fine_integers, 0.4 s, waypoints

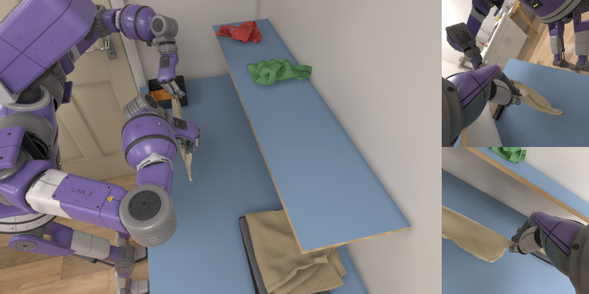R 425 -24 1026, -5 12 -99, 100 -3 -6, 0, tips 15 40 126, 22 51 126, 3 50 127, -13 47 121. L 423 190 1056, 27 -13 -95, 43 90 0, 0, tips 14 -42 126, 23 -50 126, 4 -51 127, -13 -47 122. Base. Camera 416 -625 1700, 13 64 -76, 97 -23 -3
42535,-2438,102592,-21708,-20914,-704,0,1501,3988,12555,2178,5070,12579,329,4998,12661,-1264,4688,12121,42313,19026,105572,6287,27765,-1006,0,1358,-4169,12552,2298,-5007,12561,392,-5050,12664,-1293,-4693,12203,0,0,0

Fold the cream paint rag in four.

41768,-2817,104639,-21583,-21752,1081,0,1687,5868,11898,2021,4059,12195,433,4277,12298,-1261,4673,12113,41768,19424,104705,6422,27603,-1046,0,1646,-6169,11830,2041,-3957,12128,439,-4346,12318,-1291,-4731,12201,-9,-20,0
